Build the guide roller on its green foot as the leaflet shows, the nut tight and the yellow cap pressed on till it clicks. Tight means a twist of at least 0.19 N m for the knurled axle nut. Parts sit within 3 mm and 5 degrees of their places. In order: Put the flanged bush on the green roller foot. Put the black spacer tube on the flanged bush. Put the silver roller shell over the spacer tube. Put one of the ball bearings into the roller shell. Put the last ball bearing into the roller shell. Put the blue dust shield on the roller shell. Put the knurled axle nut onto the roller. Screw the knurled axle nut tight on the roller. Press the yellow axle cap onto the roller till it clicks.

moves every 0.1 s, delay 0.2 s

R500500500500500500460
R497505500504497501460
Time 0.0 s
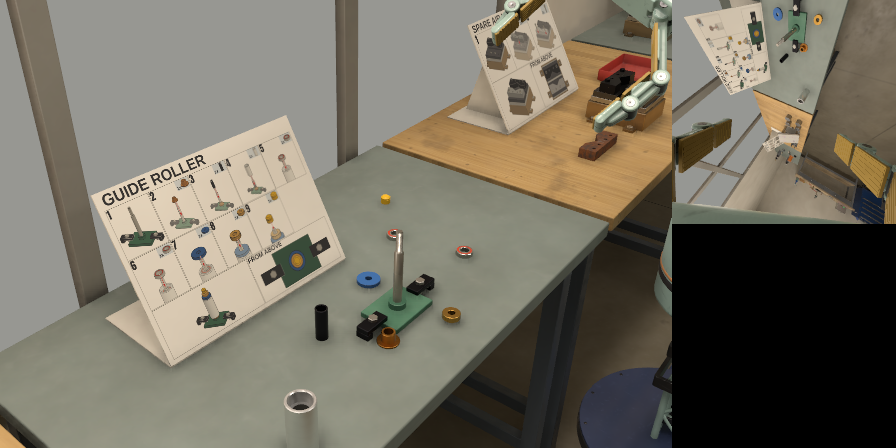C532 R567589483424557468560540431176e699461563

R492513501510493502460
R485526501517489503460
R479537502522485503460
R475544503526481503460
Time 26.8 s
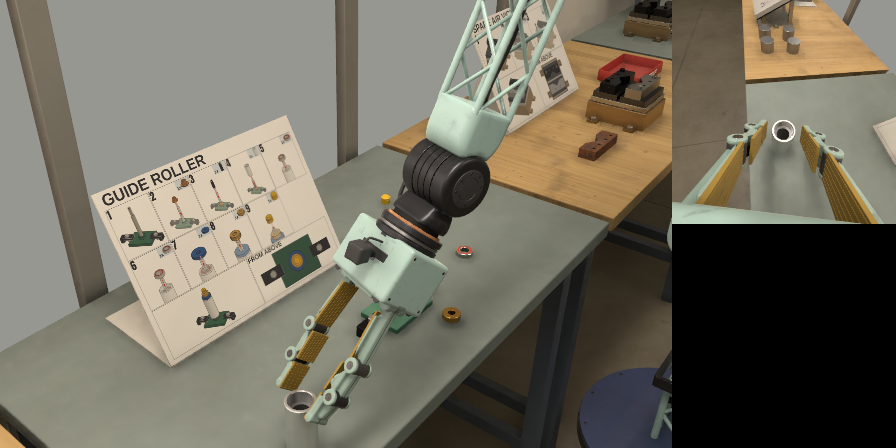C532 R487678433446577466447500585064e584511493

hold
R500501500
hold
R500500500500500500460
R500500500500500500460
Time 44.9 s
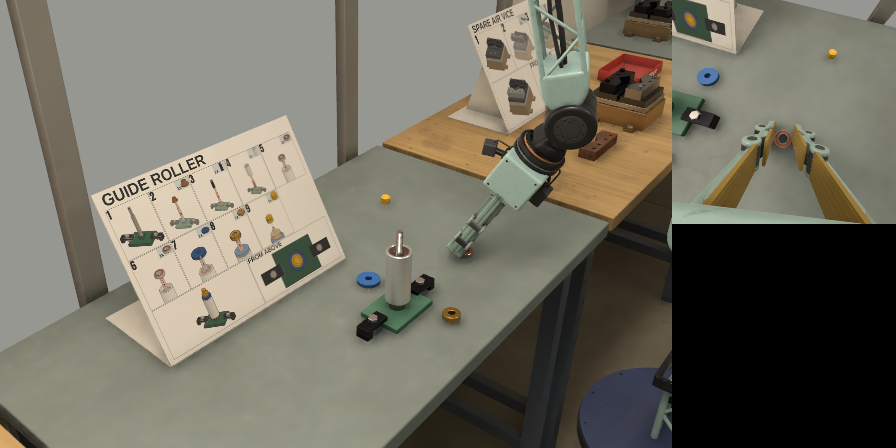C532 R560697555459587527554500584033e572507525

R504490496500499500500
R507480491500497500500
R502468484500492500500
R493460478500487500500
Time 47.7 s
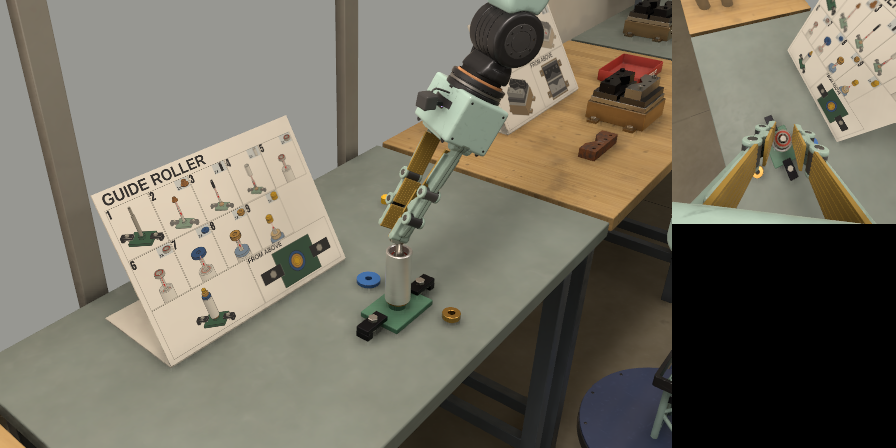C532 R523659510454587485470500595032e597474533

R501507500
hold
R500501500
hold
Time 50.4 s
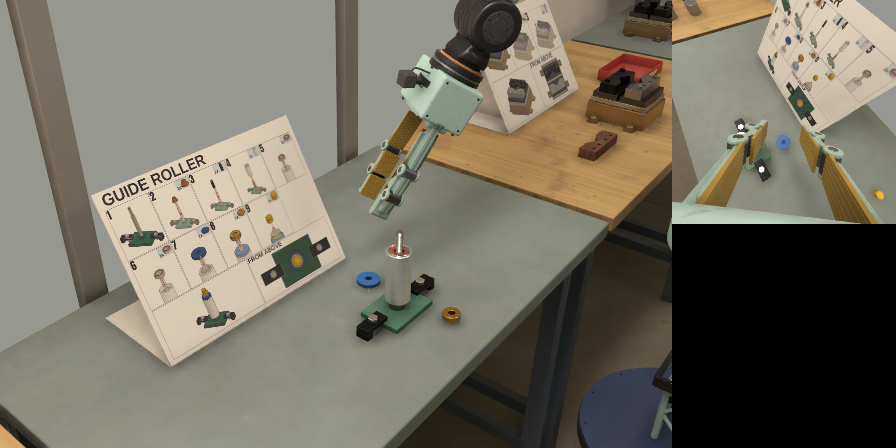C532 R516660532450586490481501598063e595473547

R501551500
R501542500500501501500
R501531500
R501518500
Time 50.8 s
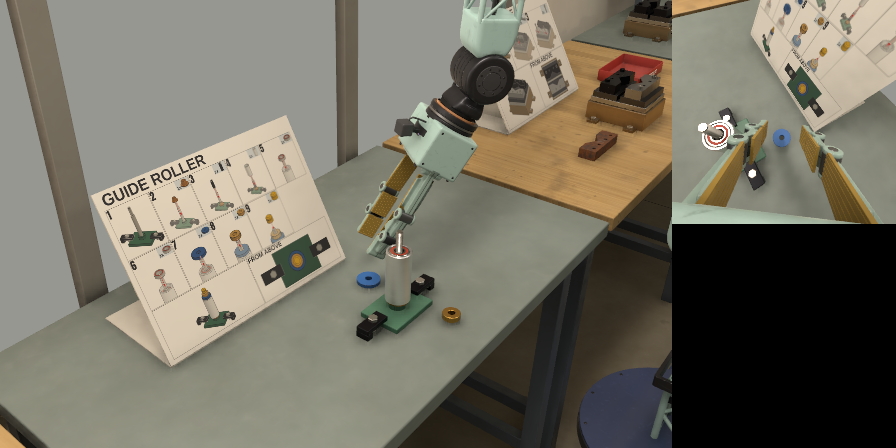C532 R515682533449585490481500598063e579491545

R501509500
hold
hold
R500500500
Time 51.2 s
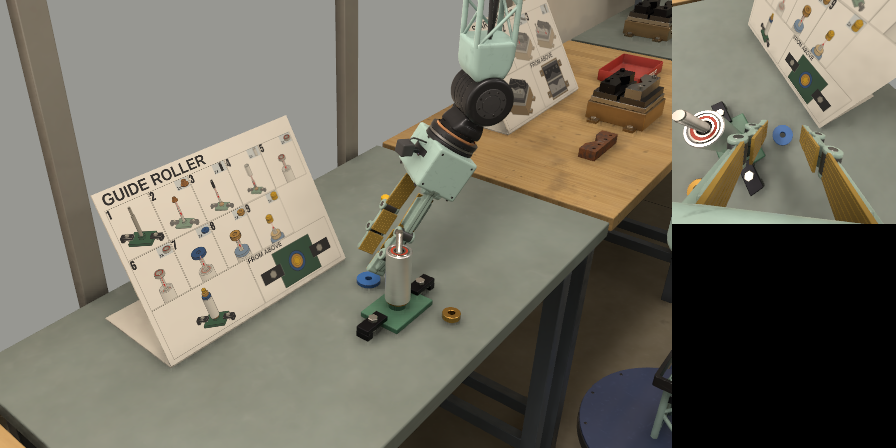C532 R515688533448585490482500598063e573499544

hold
R499502500
R496508499
R492515499
R492519499
R495518499
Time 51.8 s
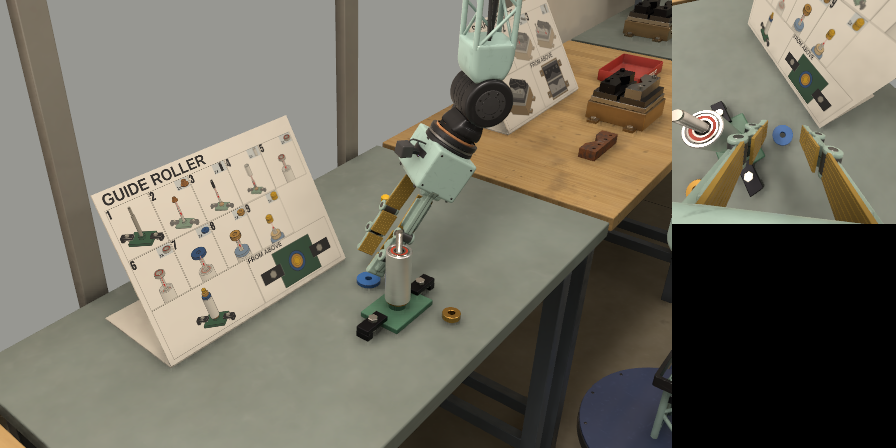C532 R515689533448585490482500598063e572500543

R498512499
R500508500
hold
hold
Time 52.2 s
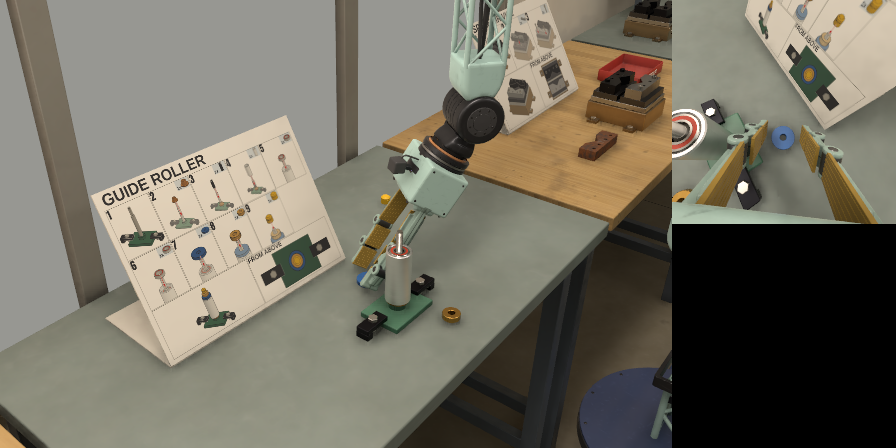C532 R512697532449585490482500598063e568507542

hold
R500500500500500500460
R500500500500500500460
R500500500500500500460
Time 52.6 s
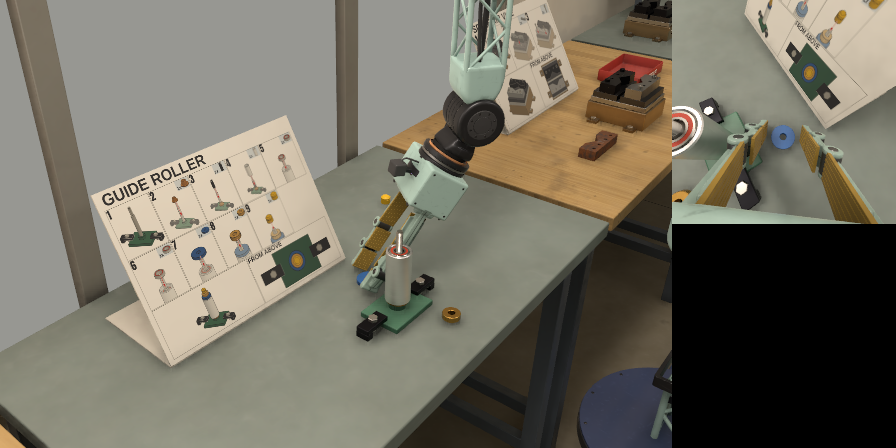C532 R512697532448585490482500598063e567508542

R500500500500500500460
R500500500500500500460
R500500500500500500490
R500494500500500500490
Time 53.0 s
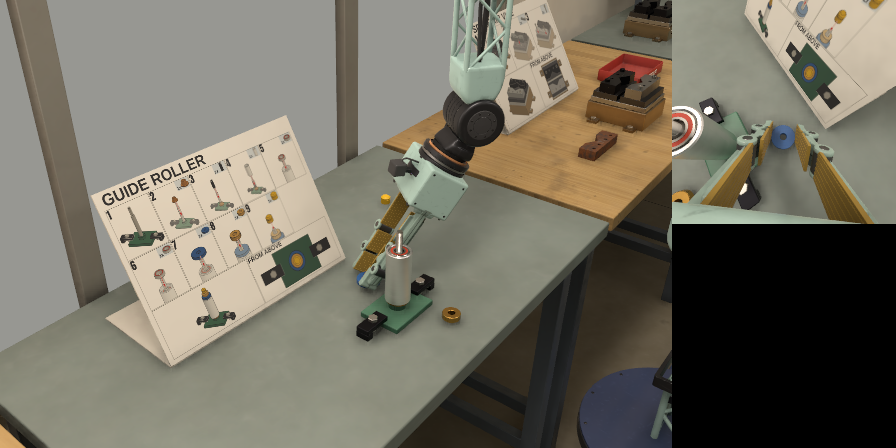C532 R513697532448585490482500598043e567508542

R500485500500500500490
R500472499
R501461498
R501453498
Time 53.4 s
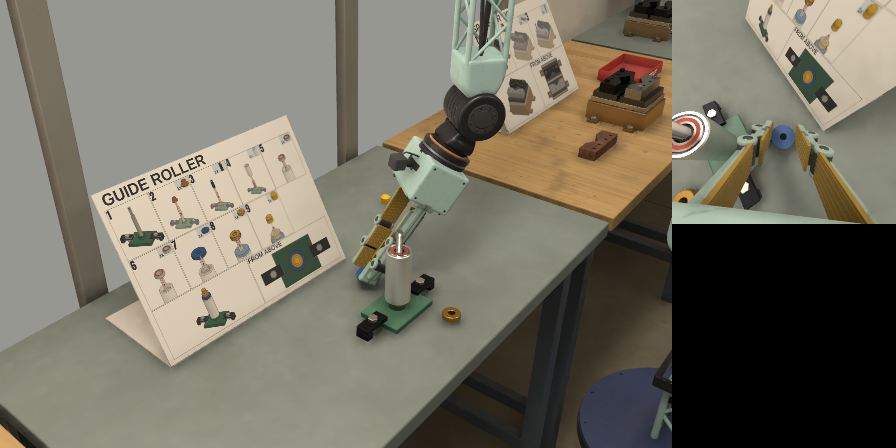C532 R512693532448585490482500598043e569505543

R501449498
R501449497500499500500
R502450495
R505452489500498500500
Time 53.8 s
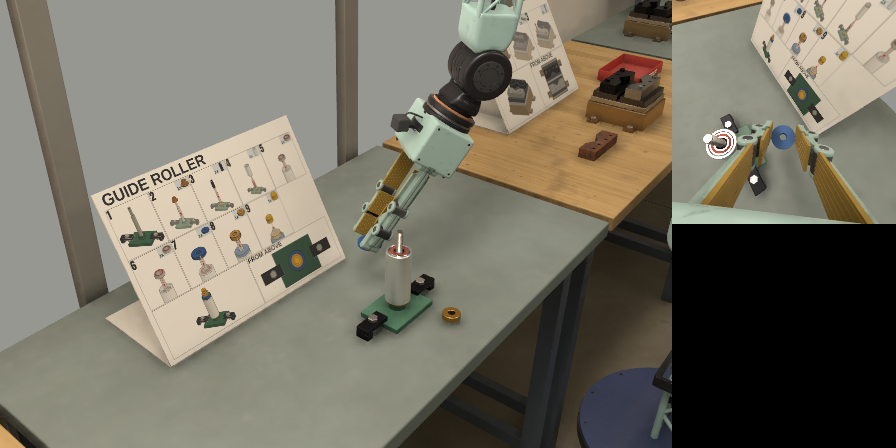C532 R513674532448585490482500598043e580489544

R509457480500497499500
R514468470501495499500
R519483462500494500500
R518495462500494500500
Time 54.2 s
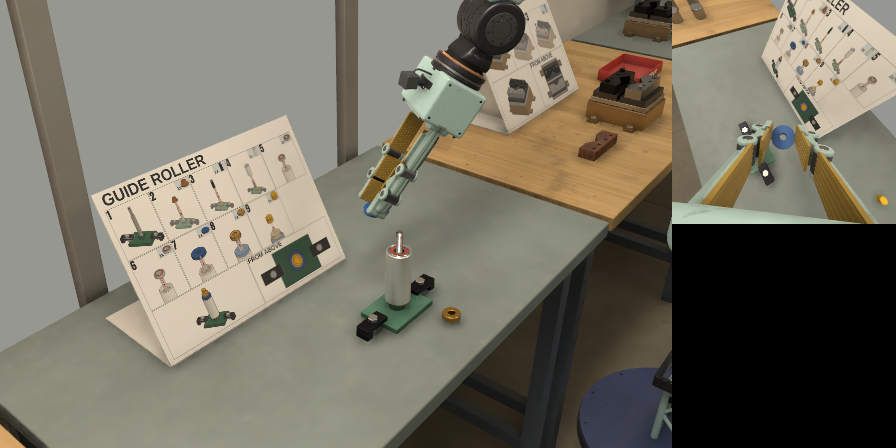C532 R516654526449585489478500598043e595473544

R514502471499495500500
R510503481499496499500
R505503490
R502502495
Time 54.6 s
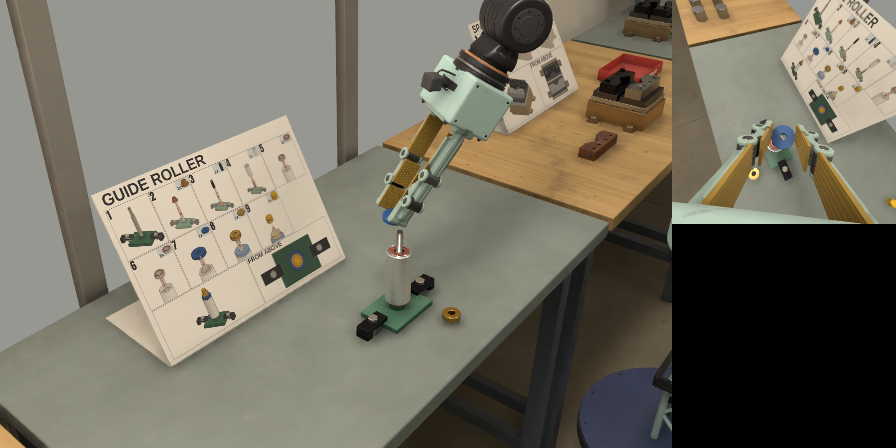C532 R523652512449585486472499596043e602468536

R500501499499499500500
hold
R500500500
hold
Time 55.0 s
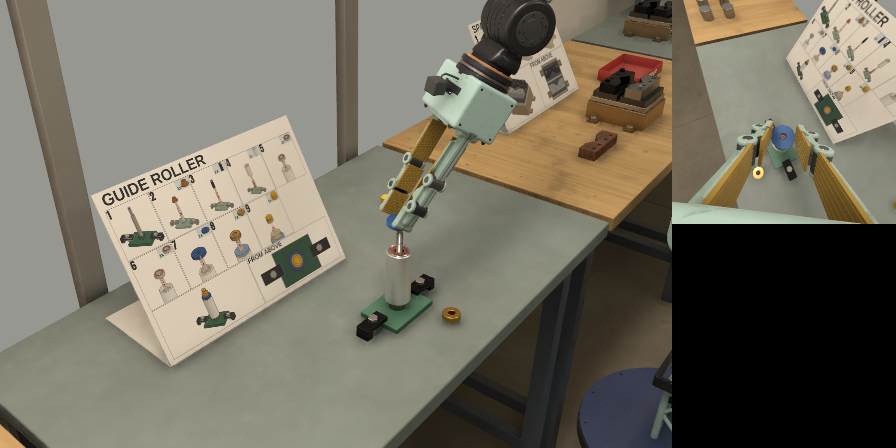C532 R524653510450585484470500595043e602469535

R500503500
R500507500
R500511500
R500511500
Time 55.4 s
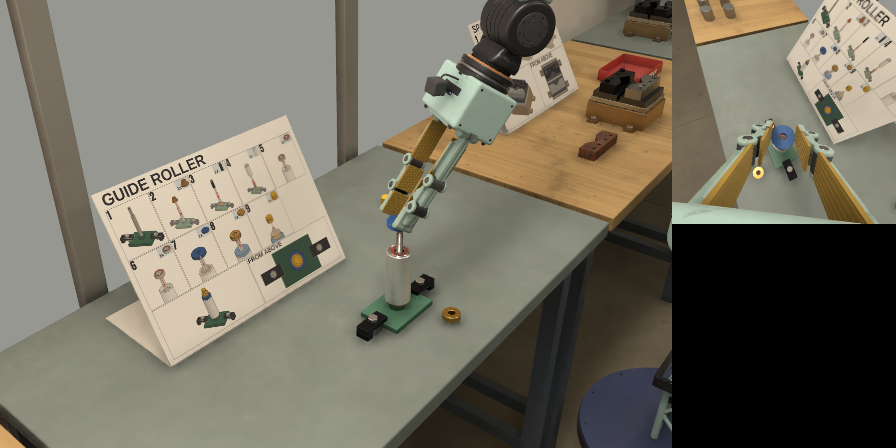C532 R524654510450585484470500595043e602469535

R500513500
R500518500
R500520500
R500517500
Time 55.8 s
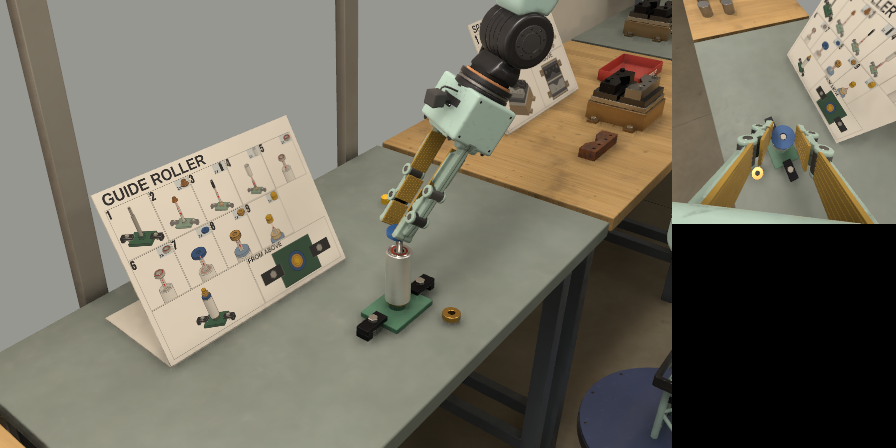C532 R524659510450585484470500595043e598473534

R500510500
R500508500
R500505500
hold
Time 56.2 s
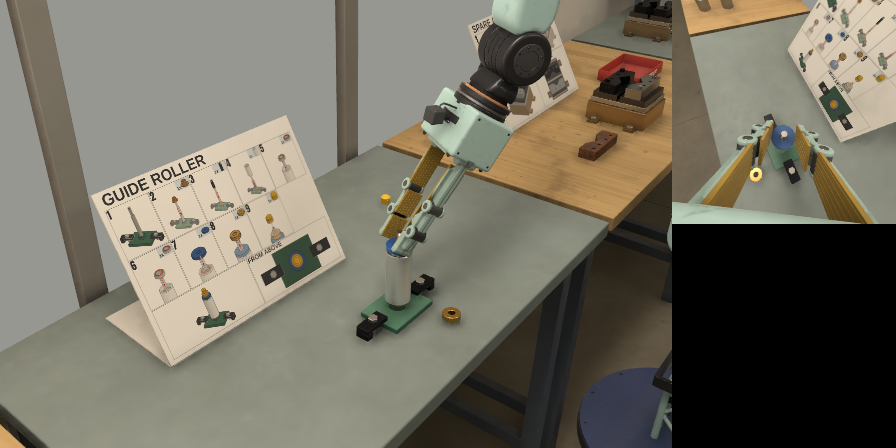C532 R524665510450585484470500595043e593478532

hold
R500502500500500500516
hold
hold
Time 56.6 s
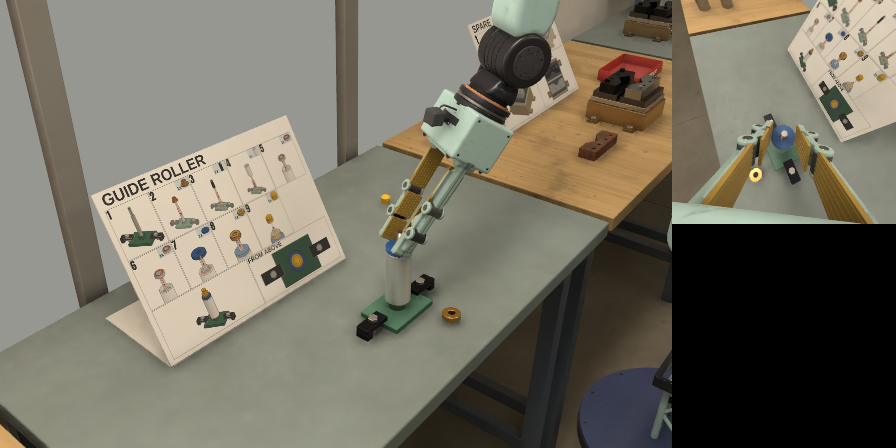C532 R524665510450585484470500595043e592479532

hold
R503495501
R508487502
R516478503504495499500
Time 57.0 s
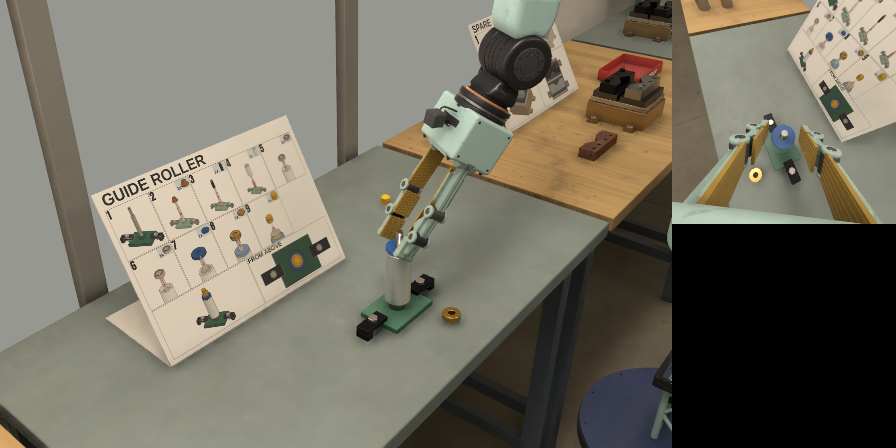C532 R524666510450585484470500595059e592479532

R524472502509486497500
R526476499514477496500
R524485497517471494500
R519496494518468493491
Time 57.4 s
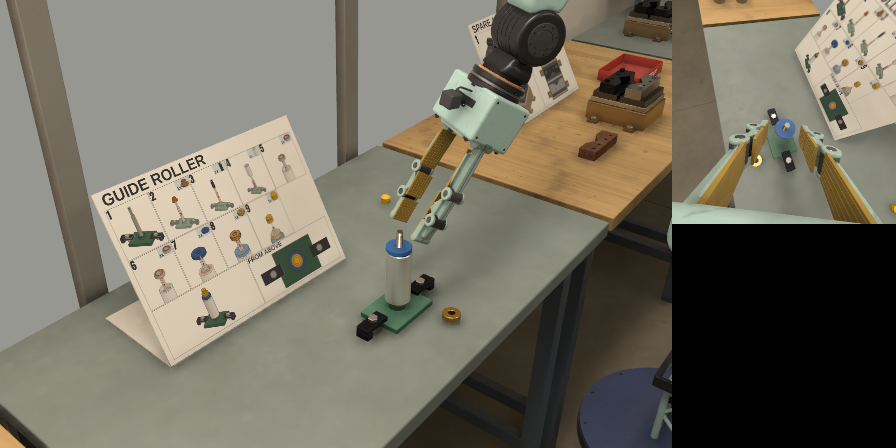C532 R531656511453587484458493590059e600471534

R515502492517467493500
R513505492515467493500
R512508492514466493500
R511510493512468493500
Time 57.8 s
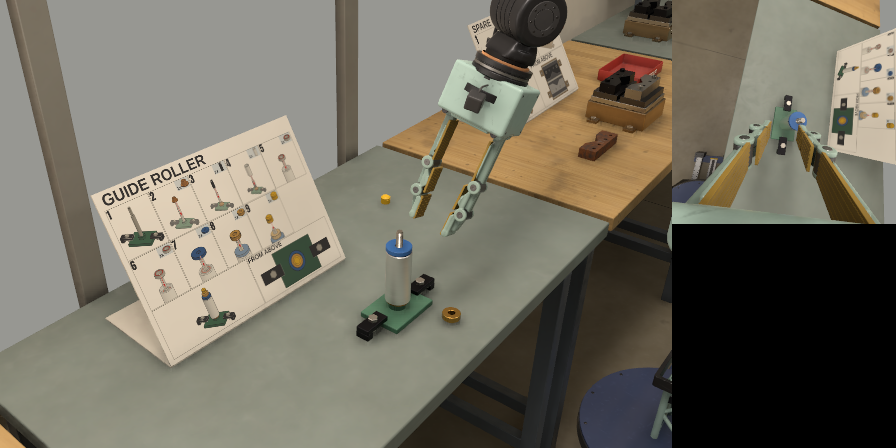C532 R538655510464593488425480563050e607465533

R509511493510472494500
R508512494508475495500
R506513495507475495500
R507518495507472495500
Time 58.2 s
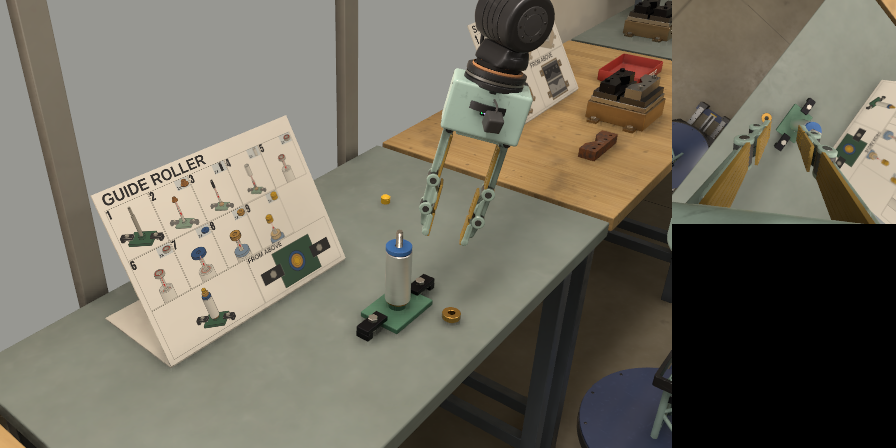C532 R543659507478597492403480515050e605468530

R506523495507469495500
R505529496507466494500
R504534496506464494500
R502540497505464494500
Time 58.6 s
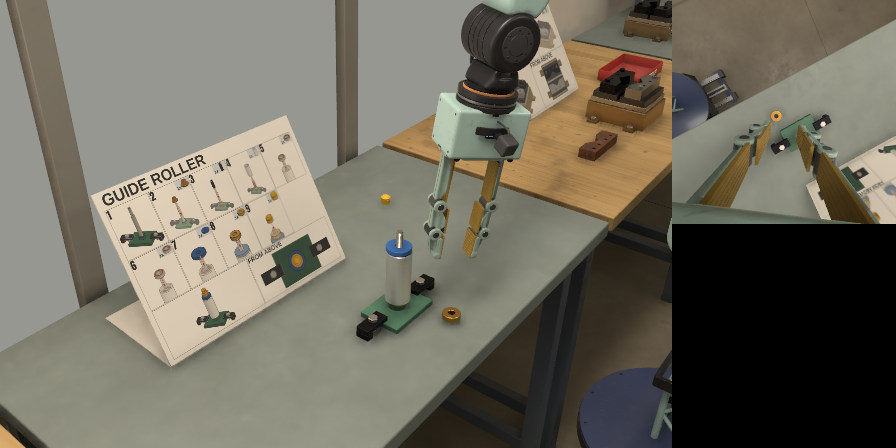C532 R546667505488599496405487471050e600473526

R501542499504465495500
R500536499502472496500
R501526500501480498500
R499515500500489499500
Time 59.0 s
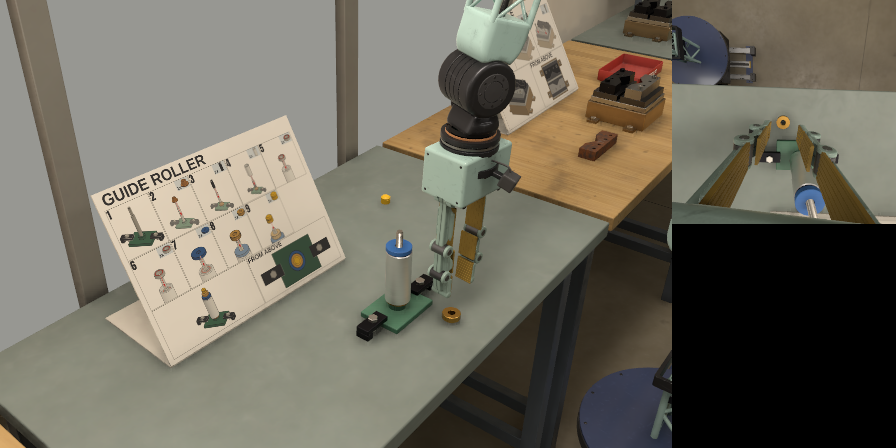C532 R547683504498600500431499427050e589487520

R500508500500495500500
R500503500
hold
hold
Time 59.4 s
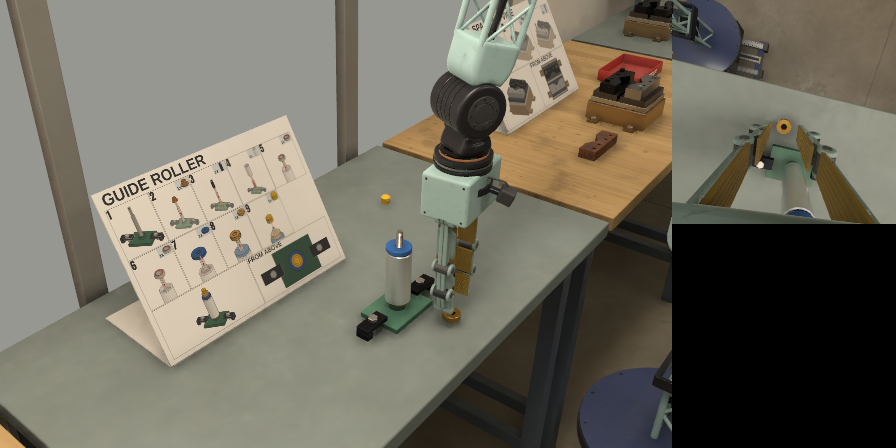C532 R547689504501600500443501418050e584494518

hold
R500508500500499500500
R500517500
R500521500
R500517500
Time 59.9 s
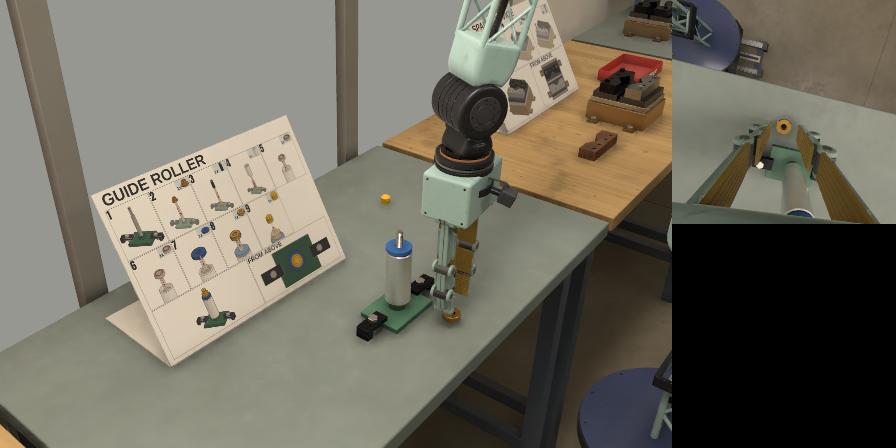C532 R547690504500600500443500418050e583495518

R500511500
R500507500
hold
hold
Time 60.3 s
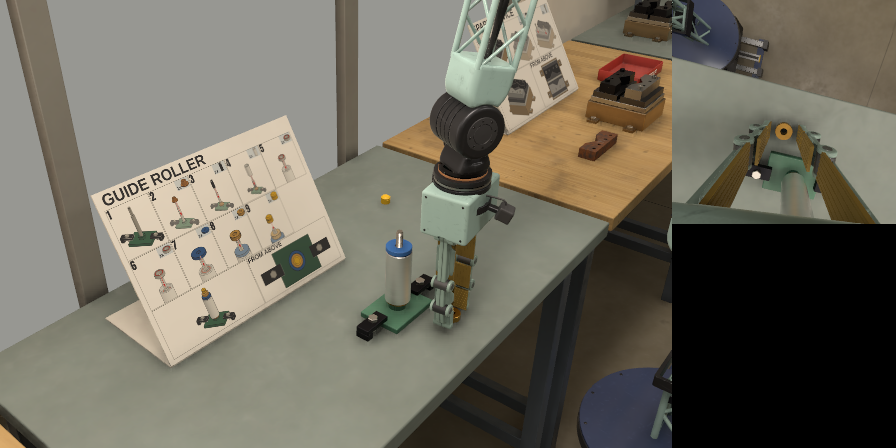C532 R547698504500600500443501418050e580501517

hold
R500500500500500500460
R500500500500500500460
R500500500500500500460
R500500500500500500460
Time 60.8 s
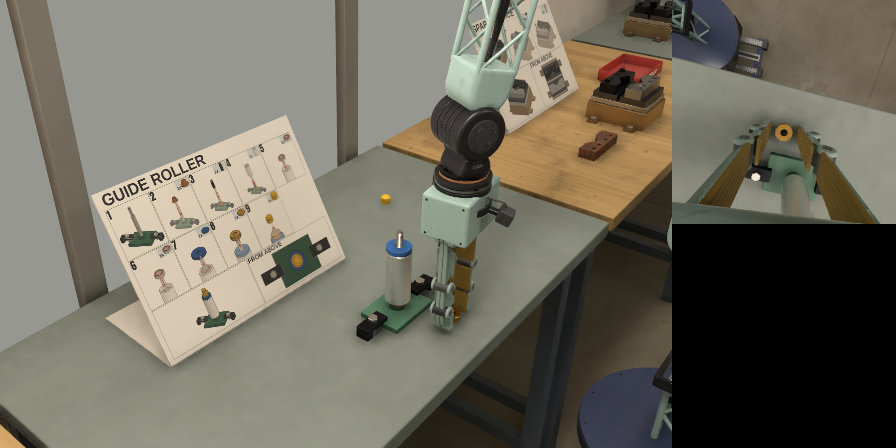C532 R547698504500600500443500418050e579501516

R500500500500500500465
hold
R500494500500498500500
R500483500500495500500
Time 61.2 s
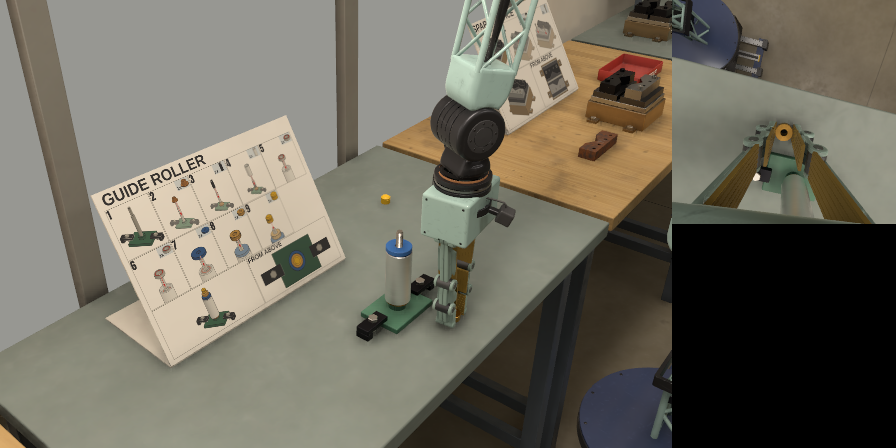C532 R547698504500600500443500418030e579501516

R498468501500490500500
R496454502500485500500
R492447503500482499500
R489444503500482499500
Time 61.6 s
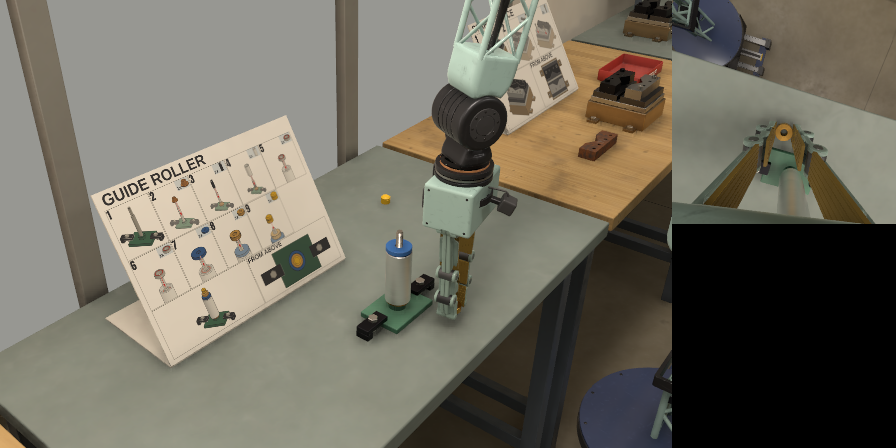C532 R546692504499600500450500414030e583496518

R484446504500482499500
R480447506501482499500
R475453508501482499500
R469462509501482499500
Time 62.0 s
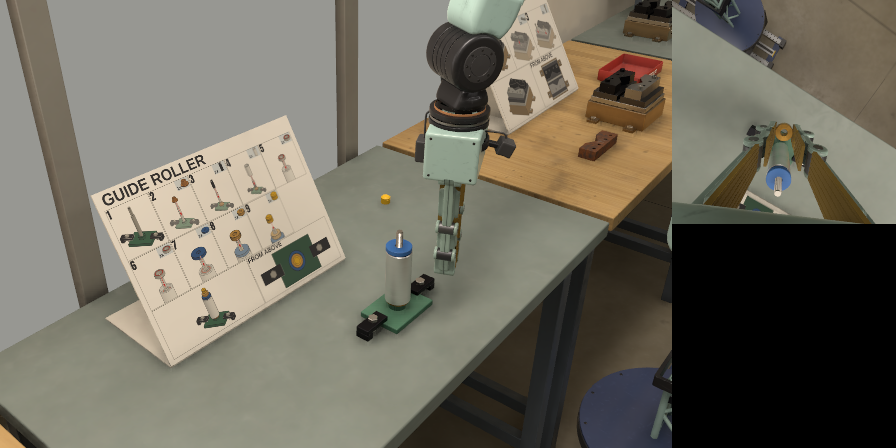C532 R542669505499600499474499403030e594480525

R467476509500483499500
R469492509500487500500
R476502507500492501500
R485504505500495501500
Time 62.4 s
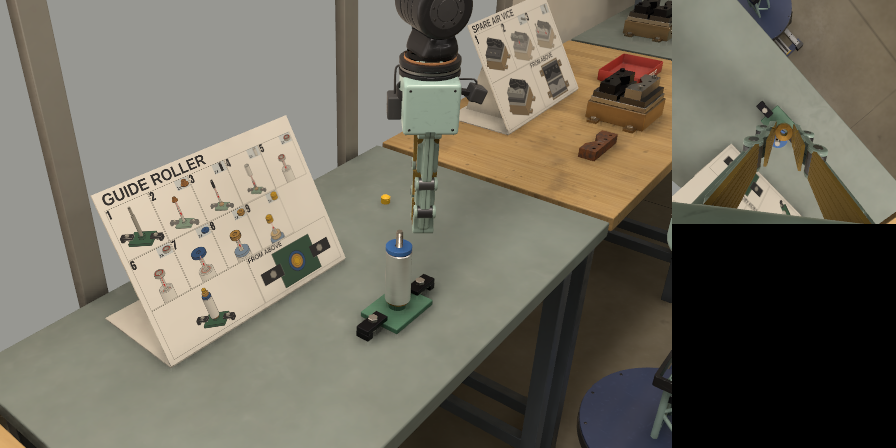C532 R531653508501600500500500400030e597474531

R493502503
hold
hold
hold
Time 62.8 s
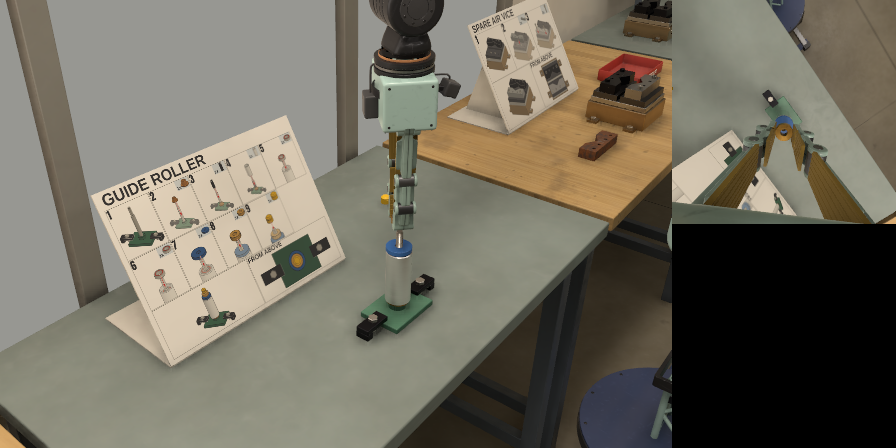C532 R524653510501600500509500400030e594477533

R500505500
R500510500
R500512500500500501500
R500510500
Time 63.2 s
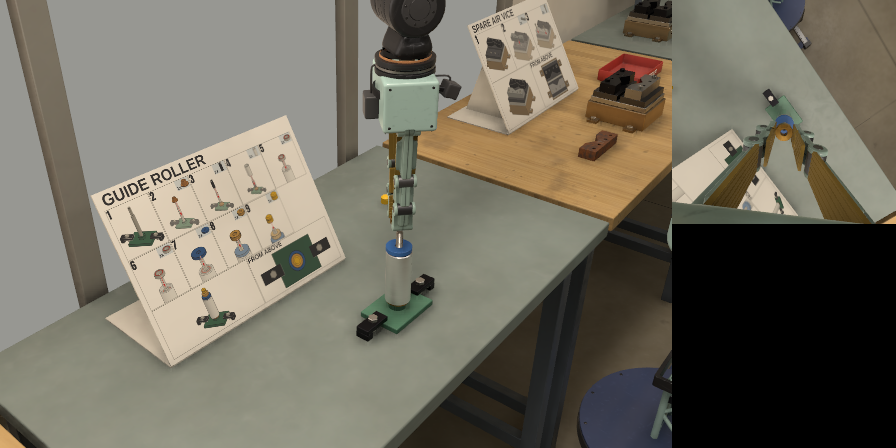C532 R524654510500600500509500400030e593477533

R500510500
R500512500
R500511499
R500507500
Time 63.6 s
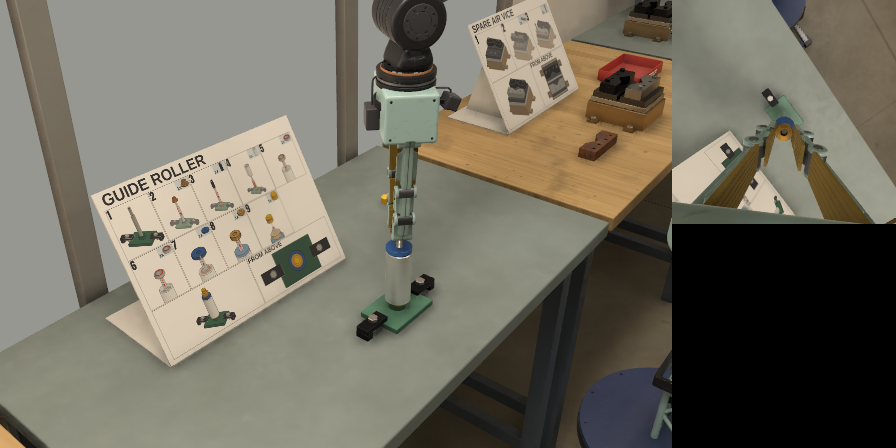C532 R524659510500600500509500400030e591480532

R500503500
hold
hold
R500502500500517500500
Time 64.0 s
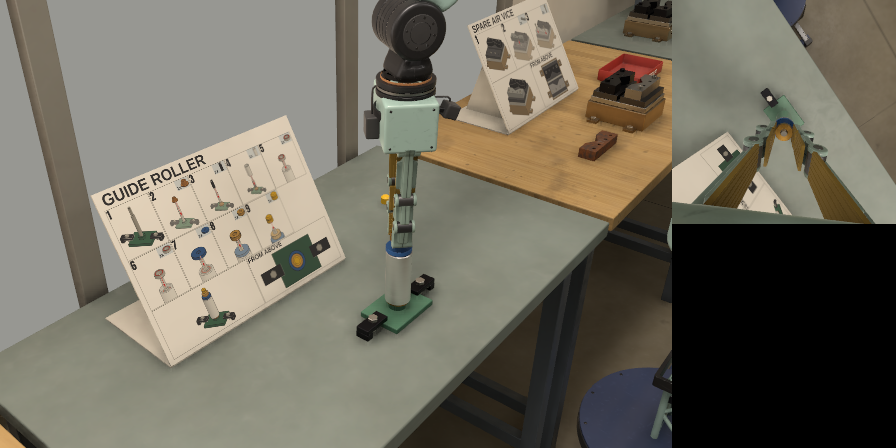C532 R524662510500600500509500400030e590482531

R500502500500535500500
R500502500500543500500
R499502500500543500500
R499502500500543500500
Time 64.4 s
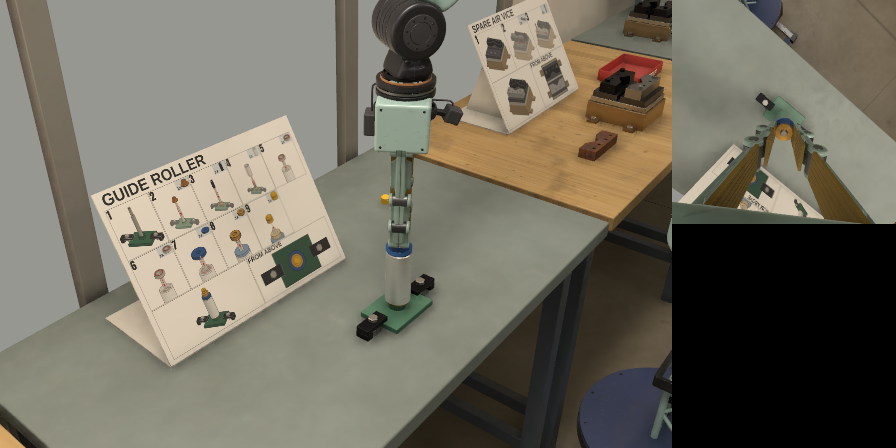C532 R524662510500600500477500403030e590482531

R499502500500543500500
R499502500500543500500
R499502500500543500500
R499502500500543500500
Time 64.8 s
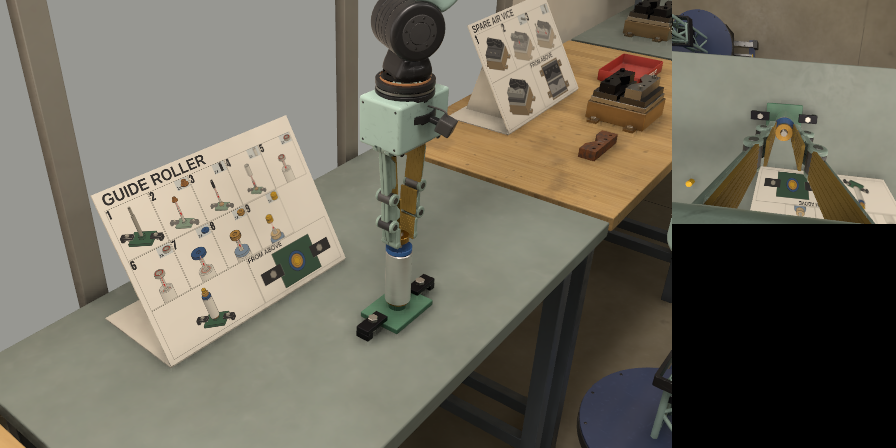C532 R524662510500600500425500434030e590482531

R499502500500543500500
R499502500500543500500
R499502500500543501500
R499502500500544501500
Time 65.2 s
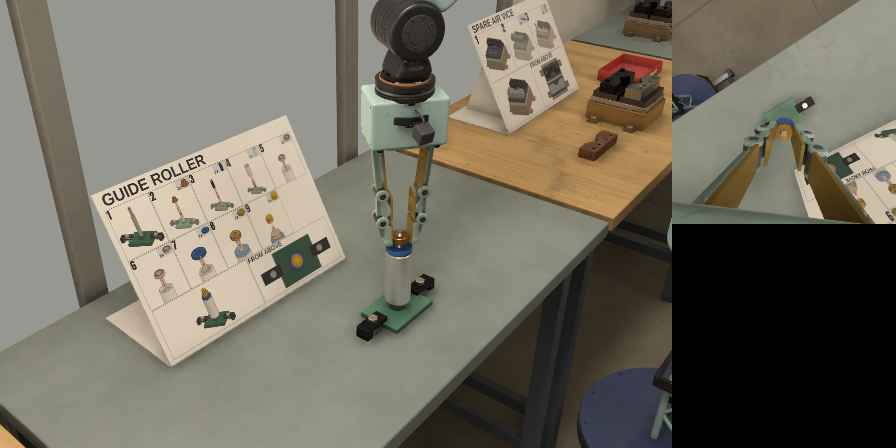C532 R524662510500600500401500490030e590482531

R499502500500544500500
R499502500500543500500
R499502500500543501500
R499502500499543501500
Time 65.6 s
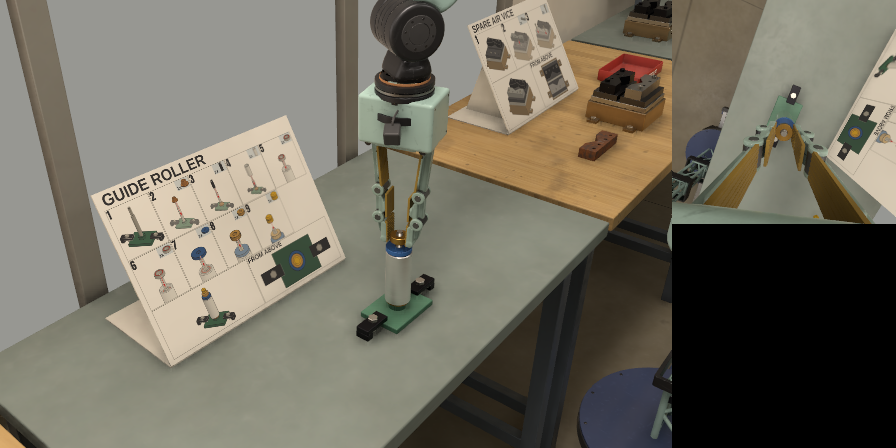C532 R524662510500600500410500544030e589482531

R499502500500543501500
R499501500500543500500
R499501500500543500500
R499501500500543500500
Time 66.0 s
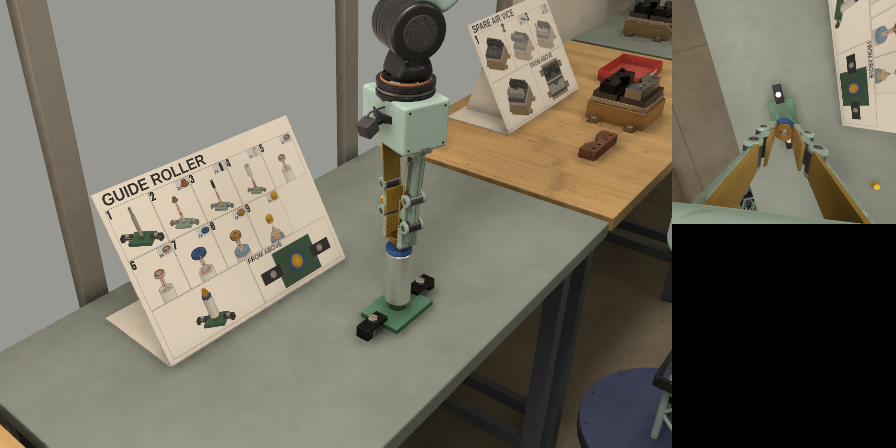C532 R524662510500600500459500591030e590482531

R499501500500543501500
R499501500500543501500
R499501500500543500500
R499501500499543500500
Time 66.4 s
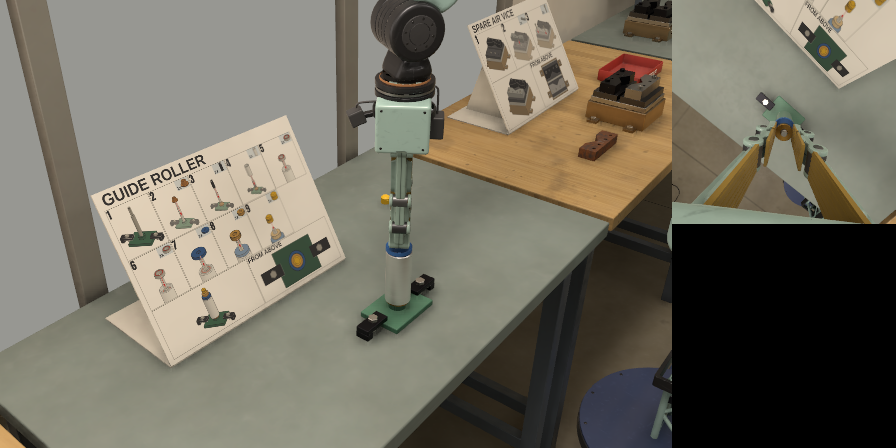C532 R524662510500600500520500598030e590482531

R499501500499543500500
R499501500500543501500
R499501500500543501500
R499501500500543501500
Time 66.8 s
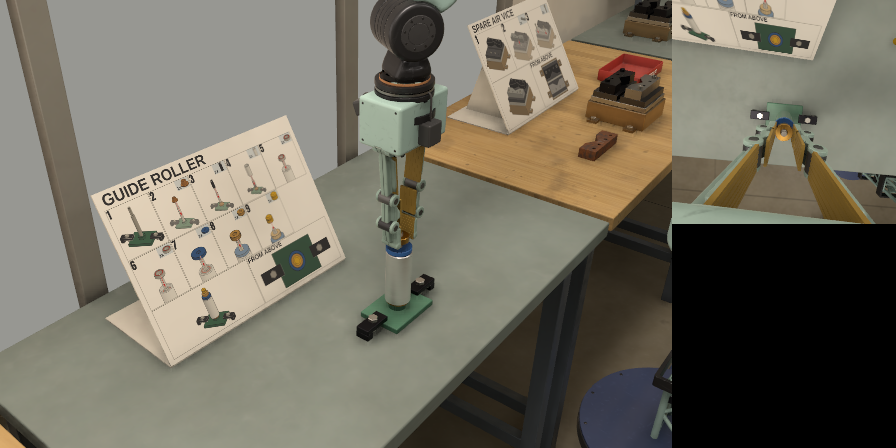C532 R524662510500600500574500568030e589482531

R499501500500543500500
R499501500500542500500
R499501500500542501500
R499501500500543501500
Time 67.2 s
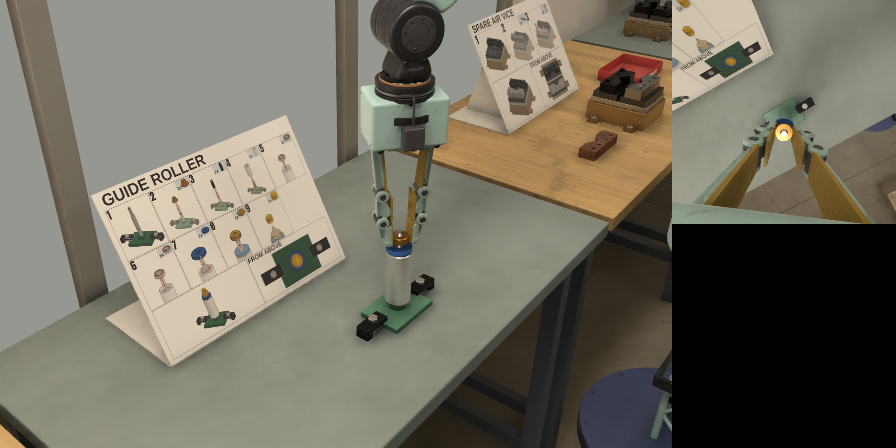C532 R524662510500600500599500512030e589482531

R499501500500543500500
R499501500500543501500
R499501500500543501500
R500501500500543500500
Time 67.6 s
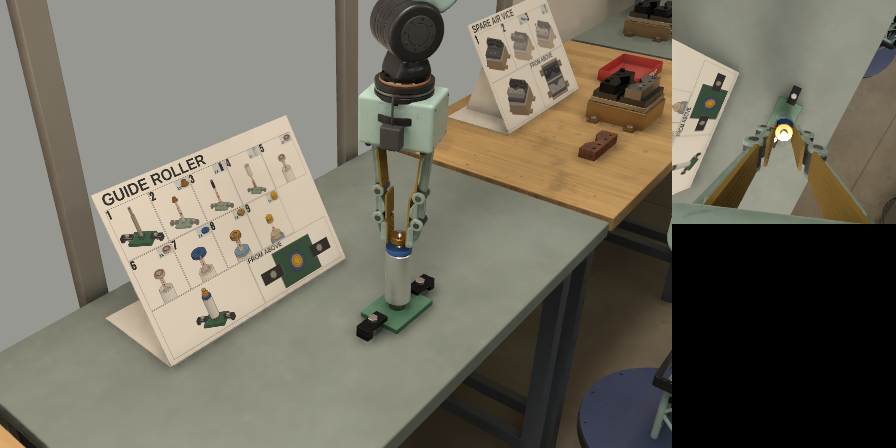C532 R524662510500600500591500459030e589482531

R500501500500533500500
R500501500500516501500
hold
hold
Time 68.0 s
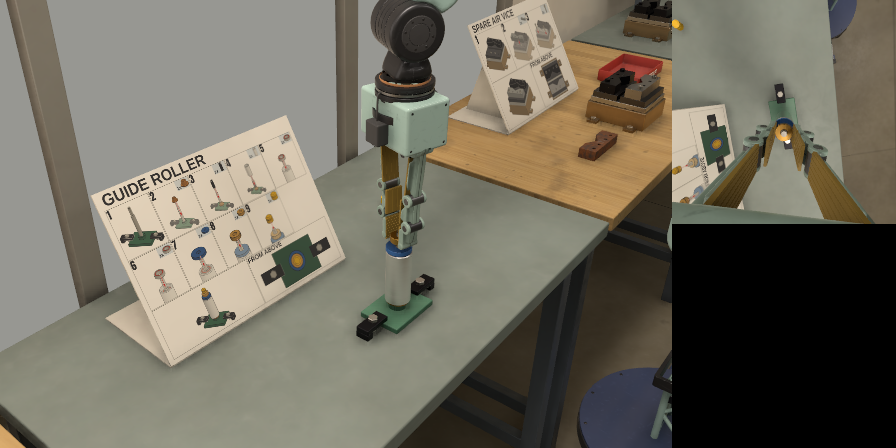C532 R524662510500600500551500414030e589482531

R499501500500500500512
hold
hold
hold
hold
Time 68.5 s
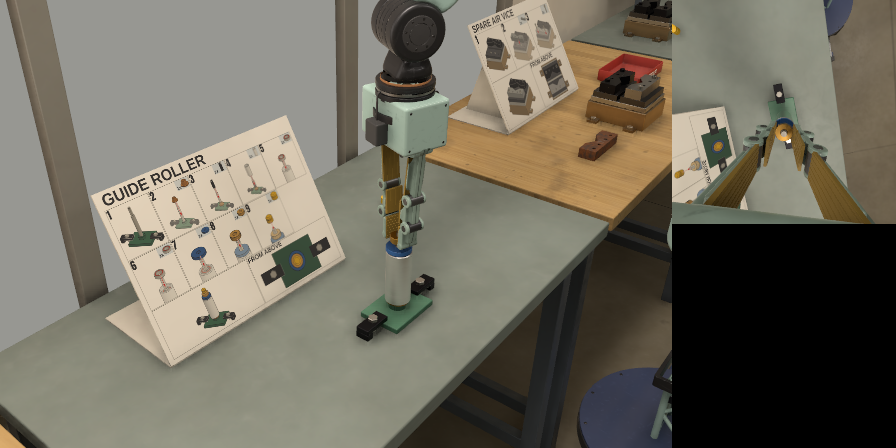C532 R524662510500600500550500414031e589482531

hold
R500500500500497500500
R500500500500483500500
R500500500500467500500
